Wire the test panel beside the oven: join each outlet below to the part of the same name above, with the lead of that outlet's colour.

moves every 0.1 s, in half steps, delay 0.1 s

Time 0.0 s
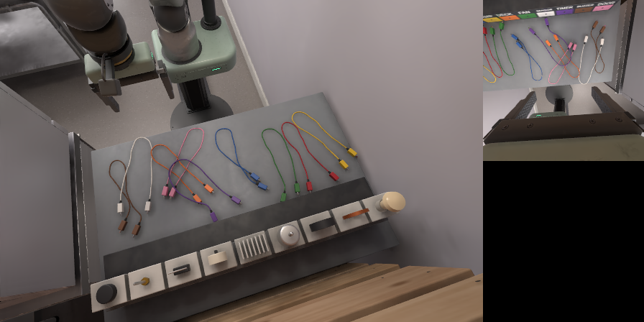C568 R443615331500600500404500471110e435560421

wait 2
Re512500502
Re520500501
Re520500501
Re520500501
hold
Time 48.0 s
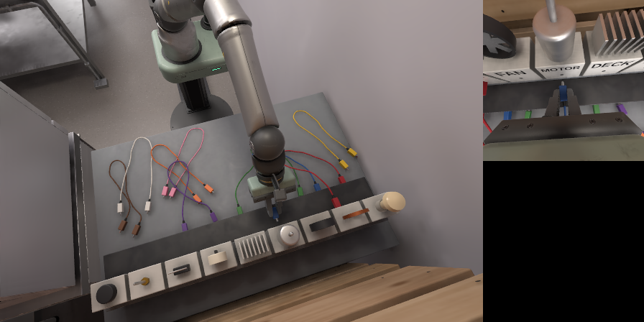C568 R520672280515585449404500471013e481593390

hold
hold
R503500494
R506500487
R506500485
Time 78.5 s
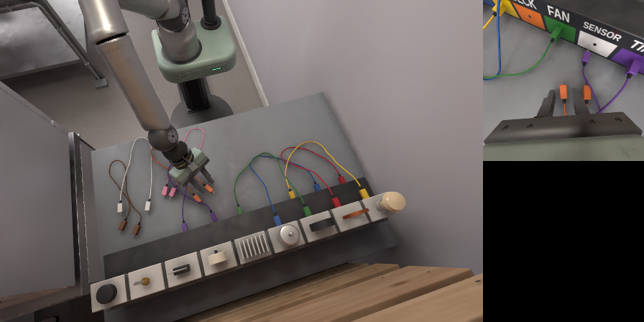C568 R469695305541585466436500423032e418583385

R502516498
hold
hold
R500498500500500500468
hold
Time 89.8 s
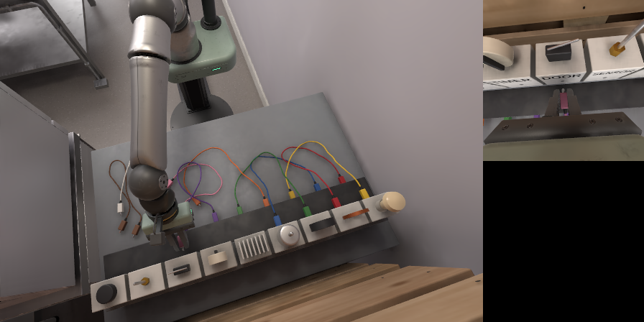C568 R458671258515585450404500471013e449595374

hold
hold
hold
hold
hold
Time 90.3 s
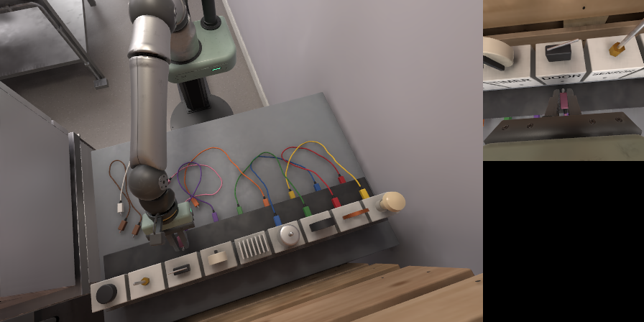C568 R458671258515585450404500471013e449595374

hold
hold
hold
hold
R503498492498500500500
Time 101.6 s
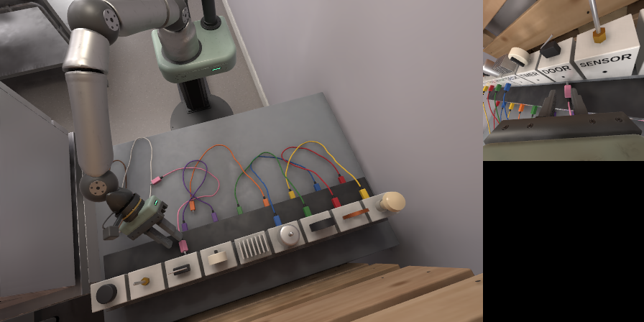C568 R454670261564560452424546455028e415599372

R513520494501504510500
R511524493499502508500
R507526493
R507522495
R502514498500502500500
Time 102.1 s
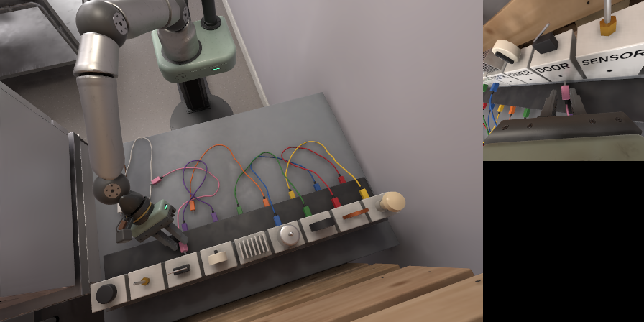C568 R457676259558565451419540457024e419600370

hold
R500500500
R498500500500500500476
R500500500
hold
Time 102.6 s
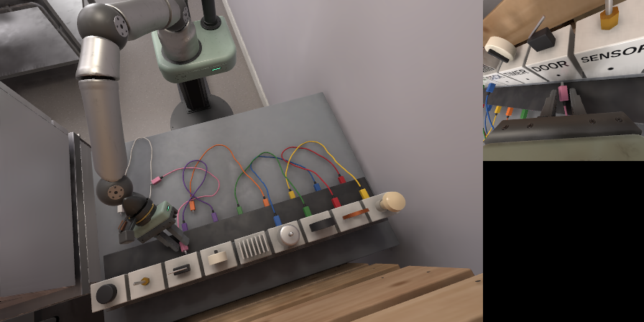C568 R457677259558565450419540457022e419601370

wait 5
R500498500
hold
hold
hold
R500492502503502508500
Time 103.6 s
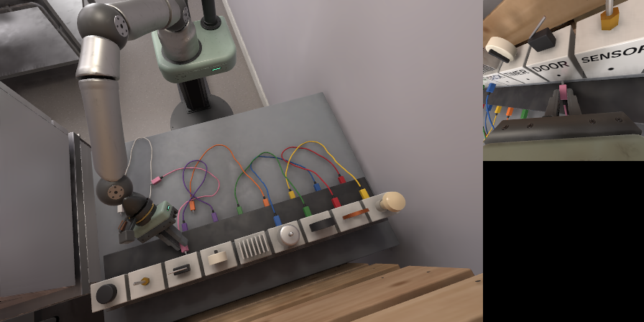C568 R457677259558565450419540457013e419601370

R499484508504504519500
R501476510503506523500
R497478510503508525500
R499482508503508525500
R501486506503506523500
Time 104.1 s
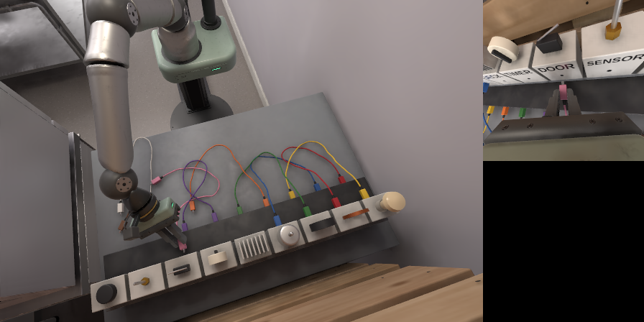C568 R457673260545574450412527462013e428594373

R499492504503506521500
R500496502504506519500
R502498500504506519500
R500498500504506519500
R502498500502506518500
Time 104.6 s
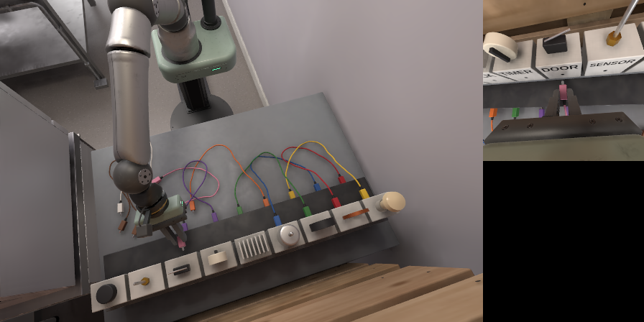C568 R457671261526583450406511468013e440591376

R502500500502504514500
R502500500501502508500
hold
hold
hold
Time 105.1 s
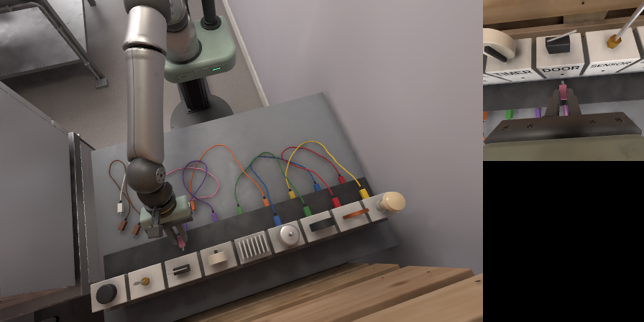C568 R457670262516585450404501471013e447591376

R503500492
R504500486
R506502485
R506500487
R506500487
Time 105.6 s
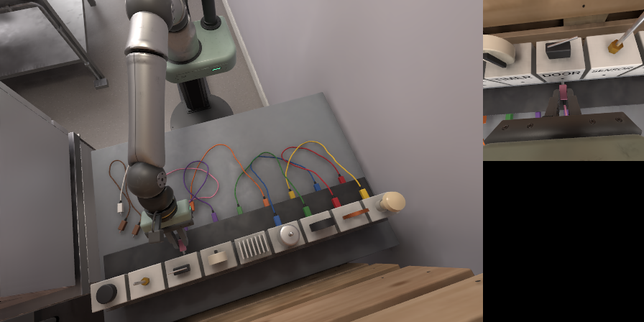C568 R458671259516585451404501471013e448593375

R504500484
R505500480
R509498477500500500500
R507498479
R507498481
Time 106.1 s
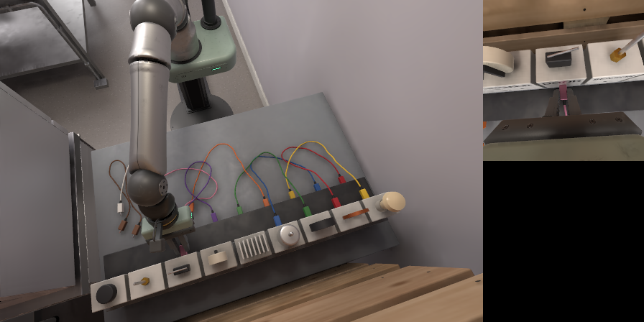C568 R459671256515587452404501471013e448598371

hold
hold
R503500490
R500500498
R500498500
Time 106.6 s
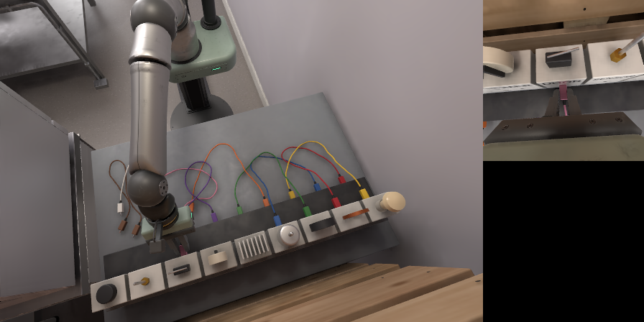C568 R459671256515586452404501471013e449598371

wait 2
R500498500
R500498502
hold
R500498502500500500519
hold
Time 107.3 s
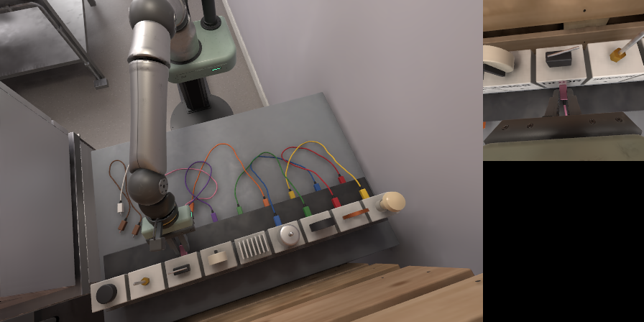C568 R459671256516586451404501471013e448597372

hold
hold
hold
hold
R498480514
R498464530500498500500
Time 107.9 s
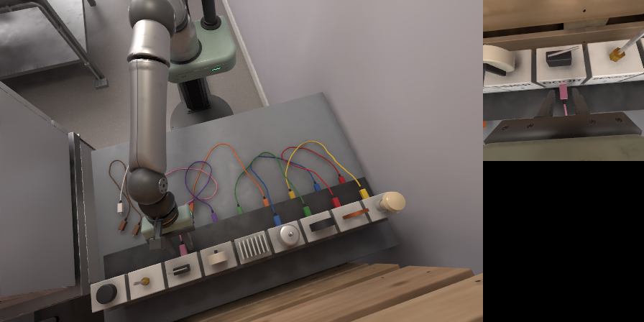C568 R459670256516586451404501471032e448597372

R511476552498496500500
R529506567500494500500
R544530575500492500500
R546546575500492500500
R545562569500492500500
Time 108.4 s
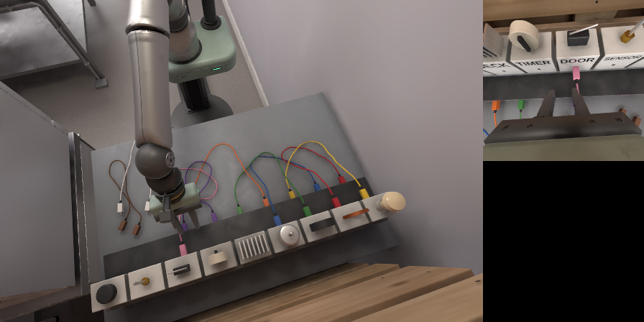C568 R464669271518585451406501467032e449584383

R541568558500492500500
R527564540500494500500
R515550524
R507528511
hold
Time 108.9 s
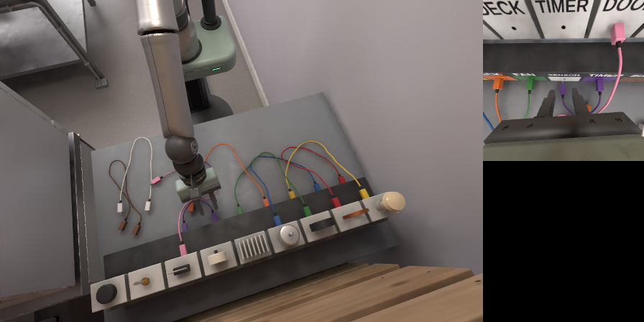C568 R473685284521585452408500461032e449582385

hold
R500500500
R500504498
R505522491500502500500
R508540485500506500500
R508544485
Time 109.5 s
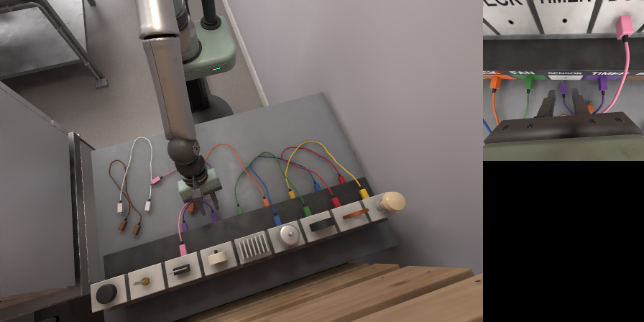C568 R474688284520585451408500462032e450584384

R506536487
R503530490500502500500
R503526494
R500516498
hold
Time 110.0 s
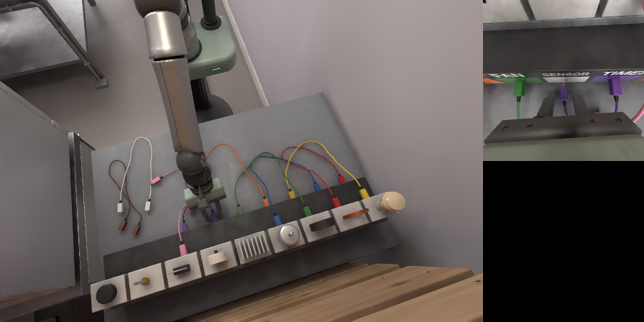C568 R476698281519585451407500464032e452590378

hold
R502498500500500500468
hold
hold
hold
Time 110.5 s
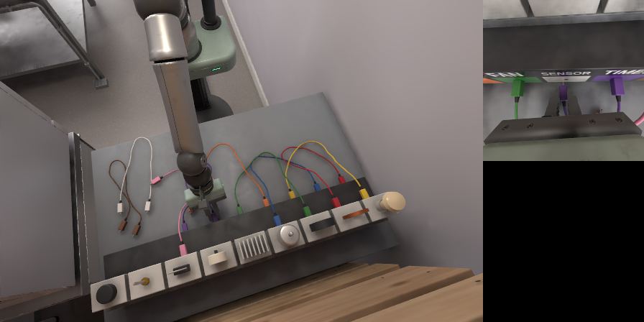C568 R476699281519585451407500464013e452591378

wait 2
R497474506
R494446511498502500500e506466531
R494424515e510458542
R496418512500502500500e510460546
R499414494500504500500e513472536
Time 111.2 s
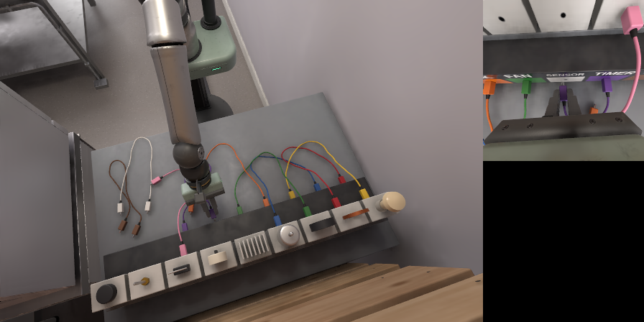C568 R475688283519585450406500465013e453584384

R504422472498506500500e520488519
R509448451498506500500
R513476437498506500500
R514494441
R512498455
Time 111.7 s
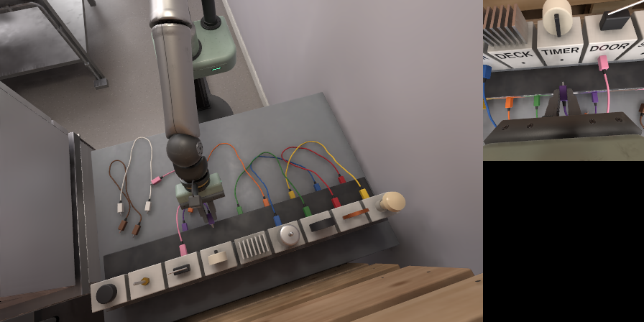C568 R476672274517584449405500470013e458584386

R507498475
hold
hold
hold
R503500492494502497500
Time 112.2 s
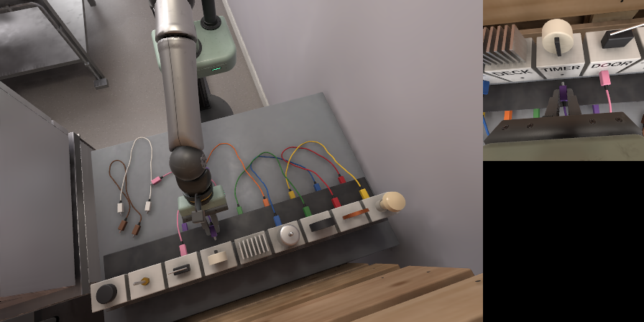C568 R478671268516584448405500470013e459588382

R504498484490502497500
R504500484492500497500
R504500486
R504500486
R506500485
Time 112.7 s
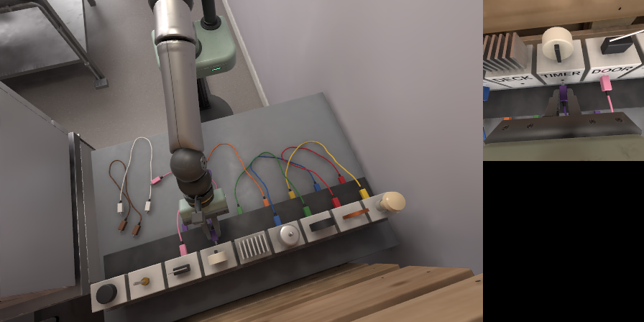C568 R479671265518581444404501471013e459589381

R507500481
R507498475
R507496477
R505496480
hold
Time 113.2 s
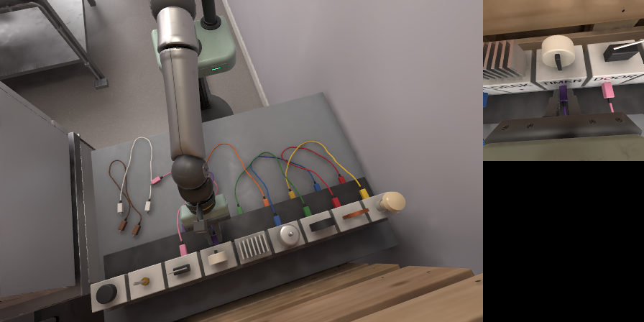C568 R480671262518582445404501470013e460593378

R504496482
R503496490
R500498500
R500496502
hold
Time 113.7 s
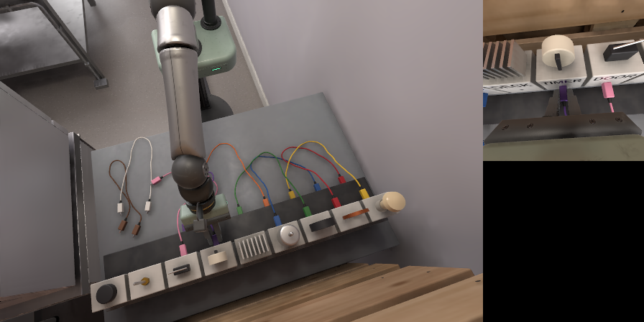C568 R480672262518581444404501471013e459592378

hold
R500496502
hold
hold
R500496502500500500519
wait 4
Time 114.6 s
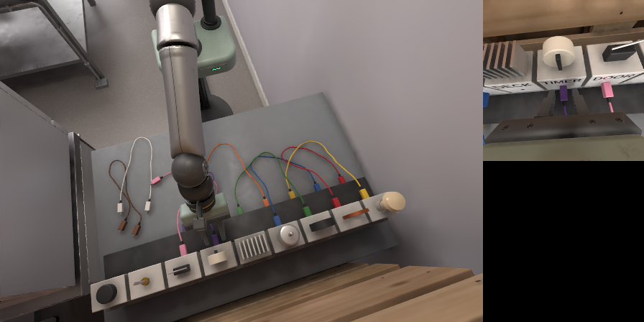C568 R480671262518581444404501471032e459592379

hold
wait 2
R494482515
R485464532
R471470553502506500500
R455494564504512501500
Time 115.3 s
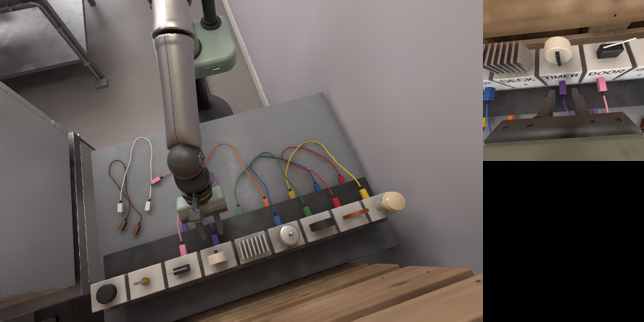C568 R478666267517581444404501471032e458587382

R442512573506514501500
R435526576506514501500
R435538576506516503500
R438542572506516503500
R452542554506512501500
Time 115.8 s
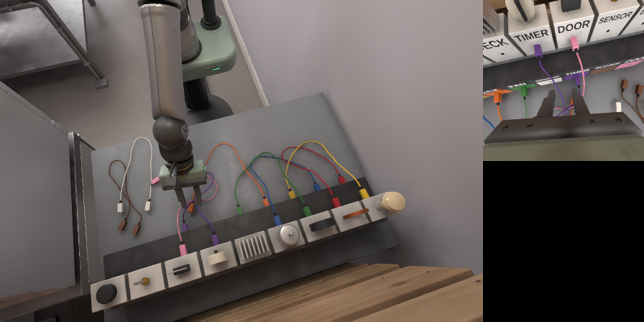C568 R461672287509584446401501485032e454575395

R469538536504510501500
R486524516
R497506506502502500500
R498500500
hold
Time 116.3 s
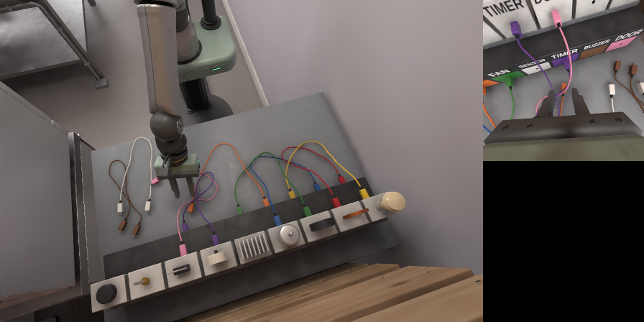C568 R455679294505585447400501491032e452574397

R501502494500500500490
R510504473
R521510452
R518536454
R513560467
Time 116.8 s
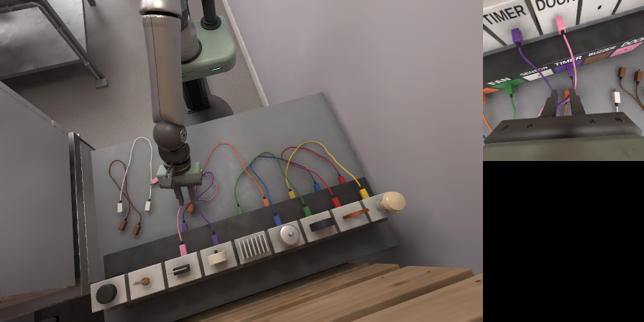C568 R458681287505585448400501491022e454577393

R504570482500502500500
R499564494500504500500
R494540503500508500500
R489514509500514500500
R488502513500518500500
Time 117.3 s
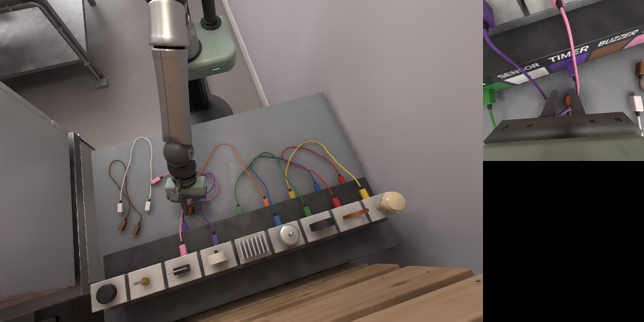C568 R458695284502585448400501496022e456586383

R488502513500518500500
R488502511500516500500
R491502509500514500500
R495508509
R496514512
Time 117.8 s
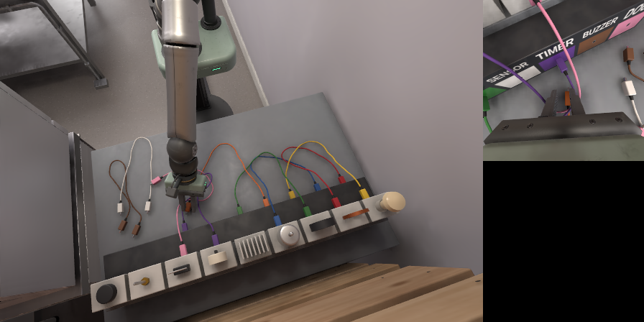C568 R455696287495585447401501511022e463586386

R498516512
R500520516502502500490
R500520516504502501490
R506520513506500499488
hold
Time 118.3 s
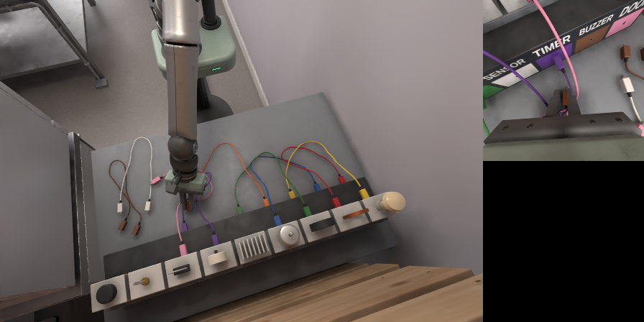C568 R455696288494583445401500511012e464586386

hold
hold
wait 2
R505508507
R505496507506500501530
R501494504504508501500
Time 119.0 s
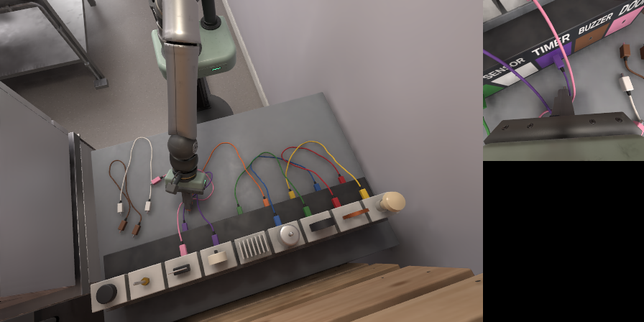C568 R455696288494584446401501512000e464586386

R494494499502514498500
Re524508503
R498500502500504500500
hold
hold
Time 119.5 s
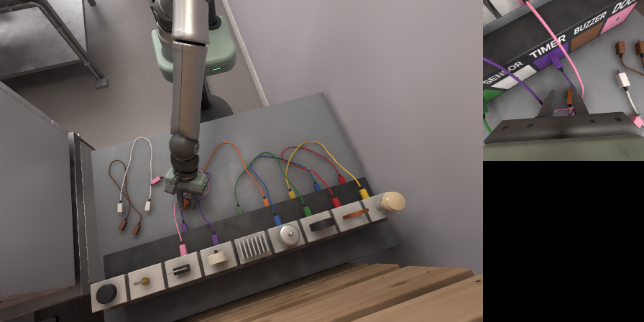C568 R454695289491585448402501518030e470587388

hold
hold
R494500503502504500500
R487500504502510500500
R487502504500514500500
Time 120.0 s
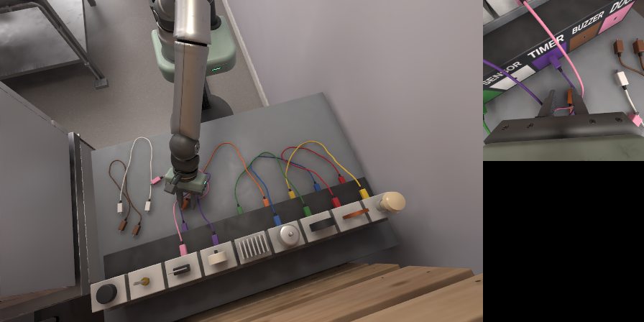C568 R453695289490585449402500521030e471587388

R487502504500514500500
R487500506502512500500
R489500507500510500500
R493508507
R499516508
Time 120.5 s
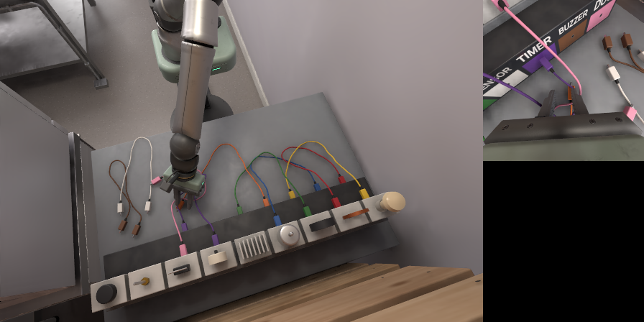C568 R451695290485585449405501531030e475589389

R501518508502502500500
R503520510
R503520510504500501490
R501520510504500501490
R505520507504500499480
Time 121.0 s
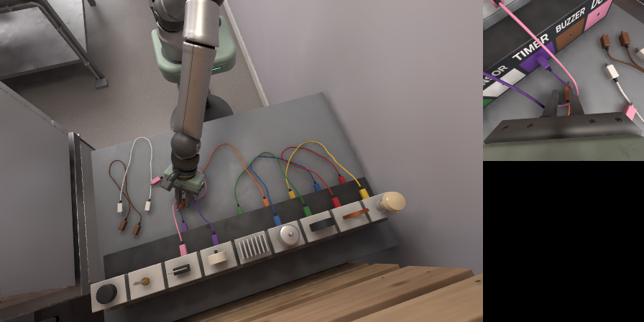C568 R450696290483584448405500531020e476590389

hold
hold
hold
hold
hold
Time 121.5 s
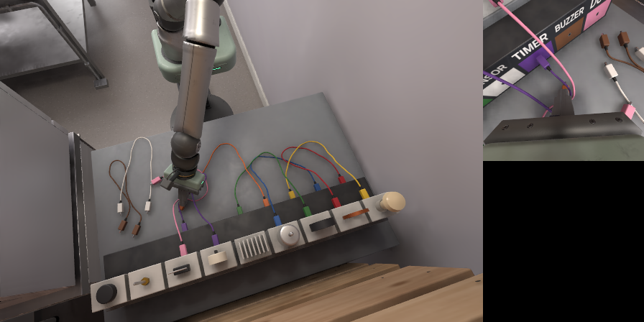C568 R450696291483584448405500532000e476590389

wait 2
R504504503
R502490500504500499500
R498486498502508498500
R497488495500514498540
R499496496500510500540
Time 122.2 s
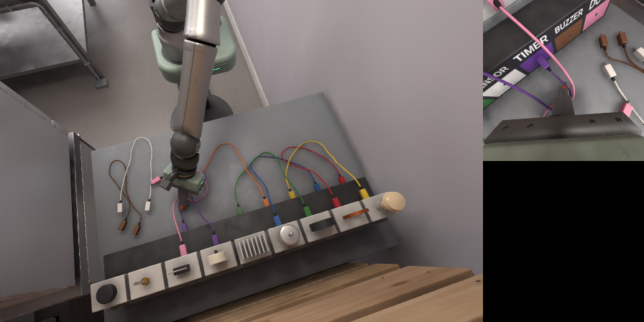C568 R450694291482585450406500534000e478590390

R496500497500502500532
R496500501502500500500
hold
hold
hold
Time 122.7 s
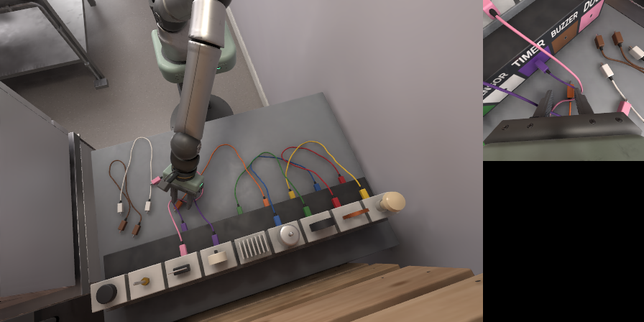C568 R449694290480585451407500538041e480591390

hold
hold
R492502503500506500500
R485502504500512500500
R481502505500516500500
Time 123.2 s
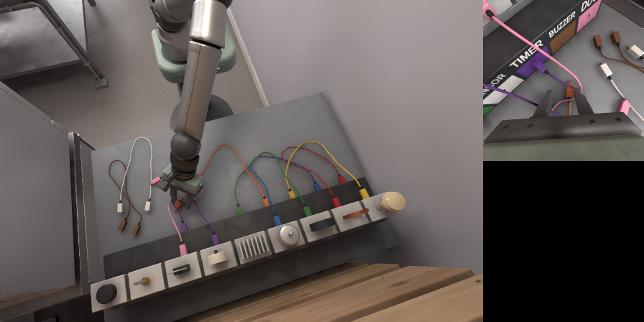C568 R448694291479585452409500540041e480592390

R481502505500516500500
R483502506500514500500
R485500504500512500500
R492502503
hold
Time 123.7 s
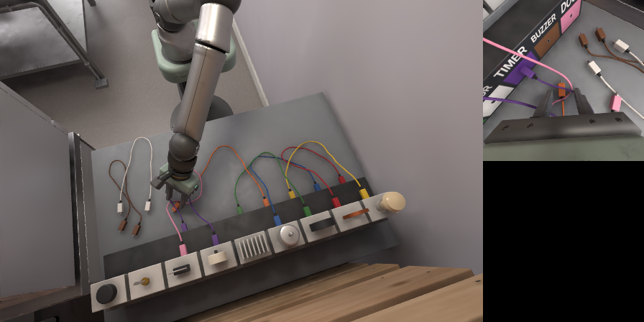C568 R444694292473585455414501552041e484595390

hold
hold
R501476506
R506452513500502500500
R519442527
R531450541
